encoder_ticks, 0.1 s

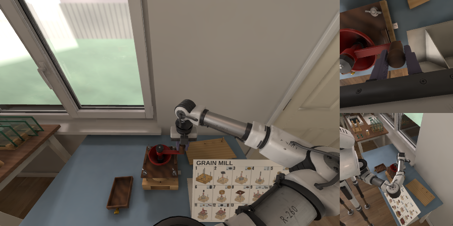R joints 61 100 -83 126 -78 89 56, 621 24 246, 0 -1 -100, 18 -98 1, 30. Torso joints 679. Base. Camera 256 16 725, 79 15 -60, 18 -98 0
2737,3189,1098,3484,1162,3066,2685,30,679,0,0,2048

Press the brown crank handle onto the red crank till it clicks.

2738,3190,1101,3484,1165,3067,2684,43,679,0,0,2048
